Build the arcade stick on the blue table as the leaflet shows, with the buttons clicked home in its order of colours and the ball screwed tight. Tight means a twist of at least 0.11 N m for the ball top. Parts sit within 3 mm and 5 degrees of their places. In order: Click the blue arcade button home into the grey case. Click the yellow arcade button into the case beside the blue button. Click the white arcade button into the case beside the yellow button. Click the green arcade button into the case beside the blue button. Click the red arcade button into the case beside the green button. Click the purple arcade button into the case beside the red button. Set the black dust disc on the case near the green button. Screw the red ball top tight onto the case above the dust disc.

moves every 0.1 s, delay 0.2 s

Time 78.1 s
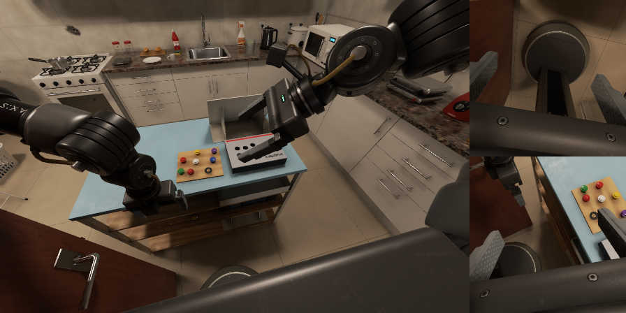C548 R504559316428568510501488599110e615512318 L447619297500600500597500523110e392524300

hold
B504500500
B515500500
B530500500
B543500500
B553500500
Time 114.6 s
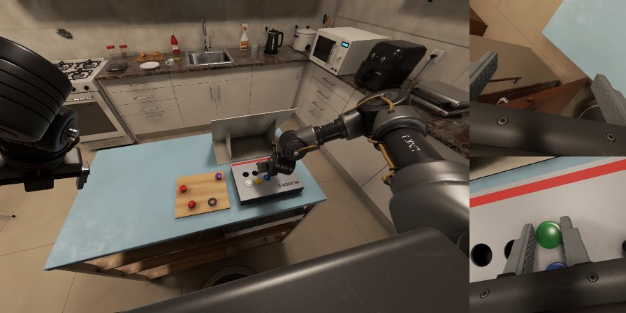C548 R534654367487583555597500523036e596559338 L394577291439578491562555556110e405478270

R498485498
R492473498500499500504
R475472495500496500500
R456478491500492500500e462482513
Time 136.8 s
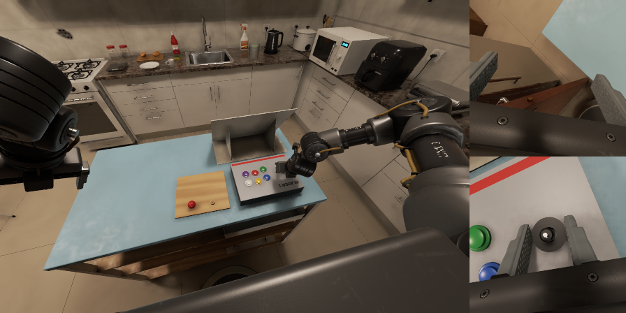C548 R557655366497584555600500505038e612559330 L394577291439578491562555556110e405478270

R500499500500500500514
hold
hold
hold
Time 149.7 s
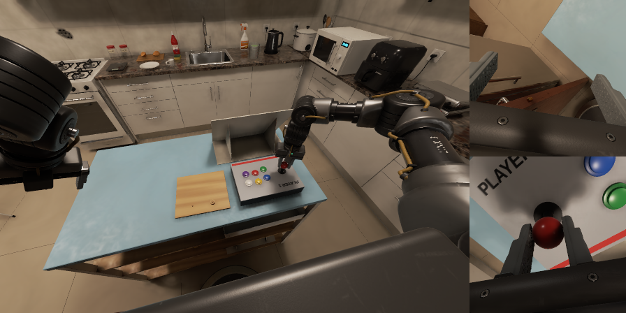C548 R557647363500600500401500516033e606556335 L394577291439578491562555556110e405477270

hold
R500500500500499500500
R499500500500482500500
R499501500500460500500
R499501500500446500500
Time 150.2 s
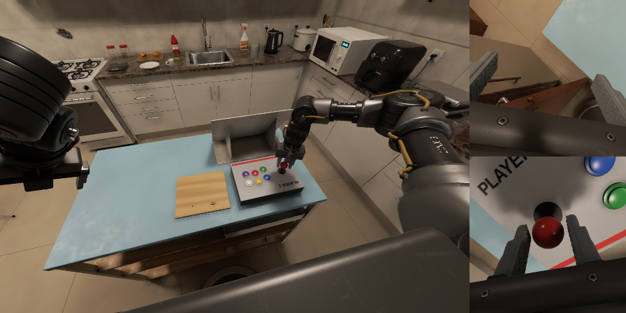C548 R558647363500600500401500514043e605556335 L394577291439578491562555556110e405477270

R499500500500442500500e497491503
R500500500500441500500
R500500500500441500500
R500500500500442499500
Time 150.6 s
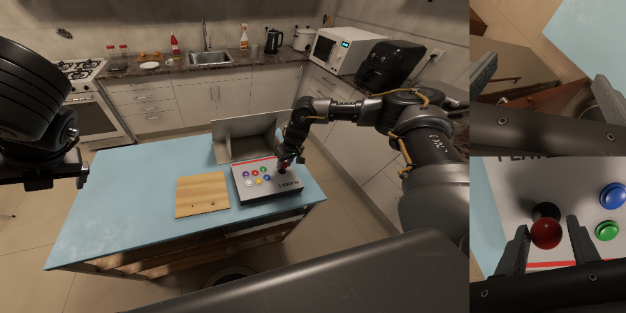C548 R557647363500600500418500443043e605553335 L394577291439578491562555556110e405477270

R500499500500442499500e497490503
R500500500500441500500
R500500500500442500500
R500500499500442500500e497490501
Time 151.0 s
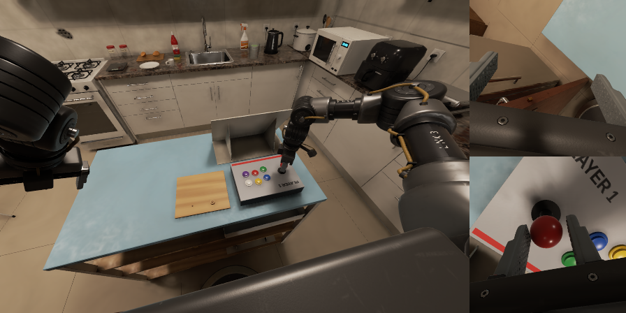C548 R557648363500600500487500401043e603550336 L394578291439578491562555556110e405478271

R500499500500442500500
R500499500500441500500
R500499500500442500500
R500500500500441500500e493491502
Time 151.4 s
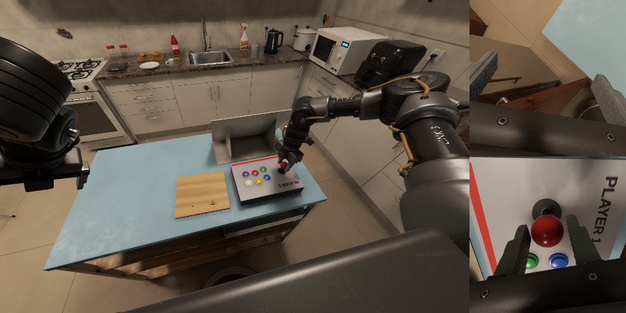C548 R557647363500600500564500423043e602546336 L394577291438578491562555556110e405477270

R500500501500441500500
R500500501500441500500e500499500
R500500500500442500500
R500500499500442500500e501502500
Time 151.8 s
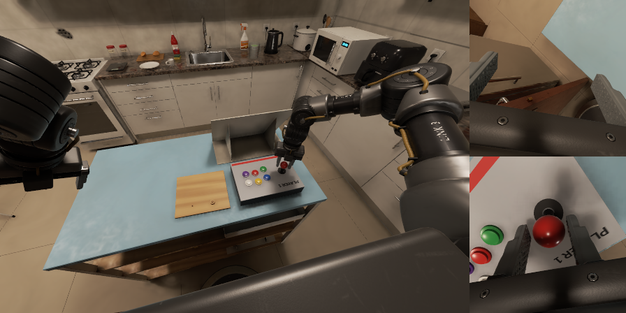C548 R557647363500600499600500496043e600544337 L394577291439578491562555556110e405477270

R500499500500442500500
R500500500500442500500
R500500500500442500500e500503500
R500500500500442500500
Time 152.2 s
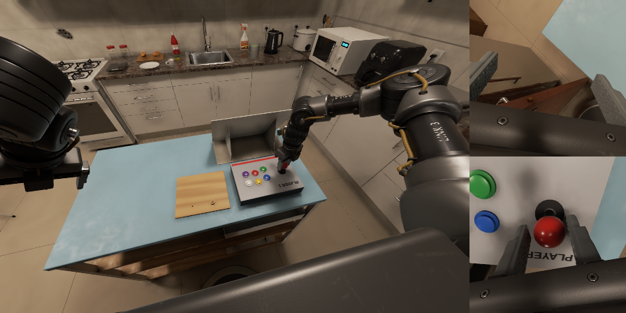C548 R557648363500600500571500571043e600544337 L394577291439578491562555556110e405478270

R501500500500442500500e502501499
R500500500500442500500e500501500
R500500500500442500500
R500499500500441500500
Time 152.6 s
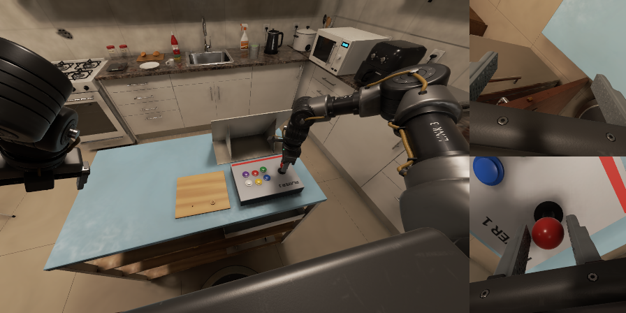C548 R557647363500600500496500600043e601544337 L394577291439578491562555556110e405477270

R500500500500443499500
R499500500500461500500
R500500500500482500500
hold
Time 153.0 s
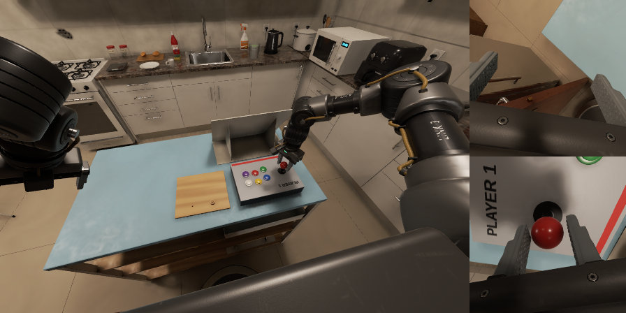C548 R557647363500600500426500567043e599542337 L394577291439578491562555556110e405478270

R500500500500500500460
R500500500500500500460
R500500500500500500460
R499499500500500500464
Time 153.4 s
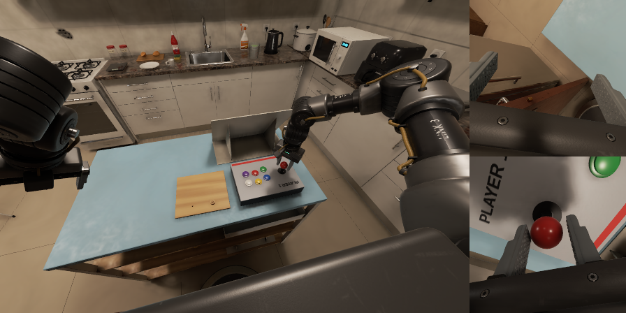C548 R557647363500600500421500561042e599542337 L394577291438578491562555556110e405478270

R499499500500502500500
R499499500500518500500
R499499500500539500500
R499500500501551500500
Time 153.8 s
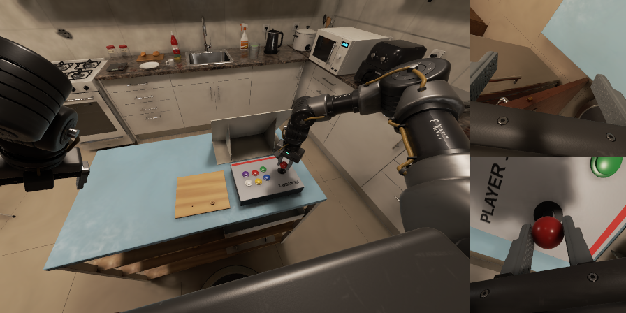C548 R557647363500600500423500564033e599542337 L394577291438578491562555556110e405478270

R499500500501555500500
R499500500501556501500e502508499
R499500500501556501500
R499500500501556501500
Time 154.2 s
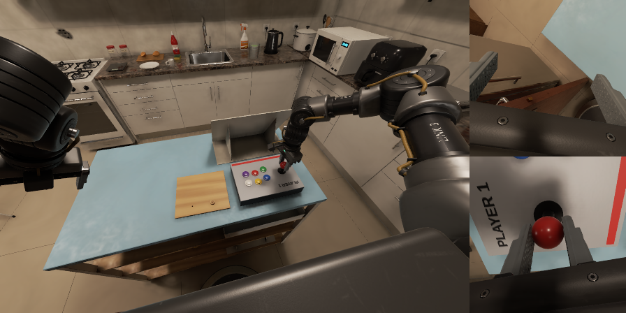C548 R557648363501600500483500598033e601546336 L394577291438578491562555556110e405478270

R498500500501556500500
R498500500501555500500
R498500500501556500500e503506499 Le500499500
R498500500501556500500
